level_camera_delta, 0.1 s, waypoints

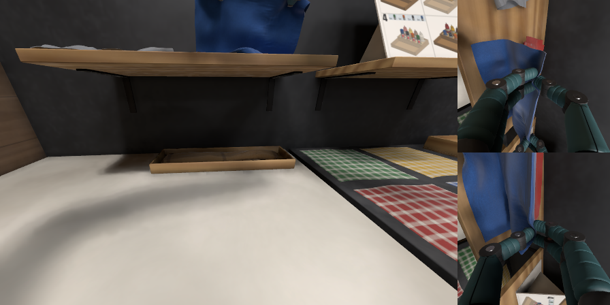R 131 -183 411, -10 56 83, -6 -83 55, 0, tips 0 -8 145, 12 6 147, -12 5 146. L -27 -184 395, -10 55 83, -6 -83 55, 0, tips 0 8 145, 12 -3 147, -12 -4 147. Base. Head -5 22. Camera 250, 0 38 93, 100 0 0

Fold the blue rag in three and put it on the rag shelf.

R504467493504500500501t500523486i500480489m500481490 L498467493504499500501t500476486i500521488m500520489 B500500500 E502501
